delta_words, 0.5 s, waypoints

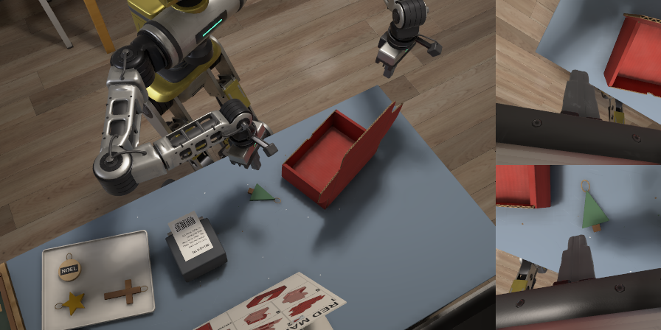R -18 1117 596, 20 98 -8, -44 1 -90, 0. L 335 1021 814, 0 100 1, -67 0 -75, 0. Base. Camera 1235, -3 88 47, 100 4 0

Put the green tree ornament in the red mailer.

R down 50 near 20 cw 11 tipleft 1 open 43 L right 1 down 1 near 1 tipaway 0 open 1 B500500500
